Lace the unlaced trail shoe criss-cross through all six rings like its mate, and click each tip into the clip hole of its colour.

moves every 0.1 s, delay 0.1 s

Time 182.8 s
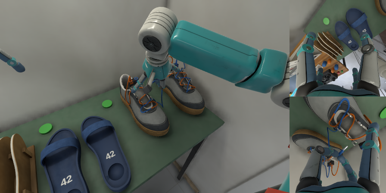C544 R509575353506592539457467584001t500493612i589500615m500508612r414500616e571537304 L421537303500600499580500559126t500573623i573500623m500427623r427500623e391480238 E464544

R484508491501504498500
R482514491501505497500
R485518493501506497500
R488516495501505498500
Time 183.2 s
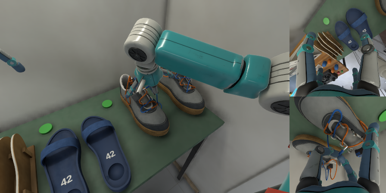C544 R503580350512591540460467586001t500493612i589500615m500508612r414500616e565538303 L421537303500600499580500559126t500573623i573500623m500427623r427500623e391480238 E464544

R491511495501503499500
R493506497500502501500
R494503497499501503500
R494502498499500504500
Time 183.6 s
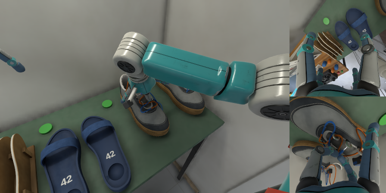C544 R499585348514591540465467588001t500493612i589500615m500508612r414500616e559539301 L421537303500600499580500559126t500573623i573500623m500427623r427500623e391480238 E464544

R495502498499500503500
R497501498499500502500
hold
hold
